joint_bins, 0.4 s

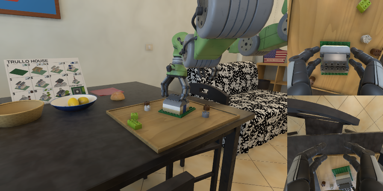R joints 19 -15 76 50 123 143 -75, 477 -338 152, 0 0 -100, -100 2 0, 45, tips 18 -31 147, 18 30 147, -18 30 147, -18 -30 146. L joints -36 -11 64 52 112 148 -12, 418 -4 96, -5 19 -98, 97 26 0, 79, tips 18 47 147, 18 -48 147, -18 -48 147, -18 48 146. Torso joints 696. Base. Camera -137 541 303, 80 -54 -26, -56 -83 -1

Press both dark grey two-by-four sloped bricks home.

128 128 128 128 128 128 128 91 128 128 128 128 128 128 128 128 128 128 128 128 128 126 137 124 123 134 122 160 128 128 128 128 128 128 128 128 128 128 128 128 128 128 128 128
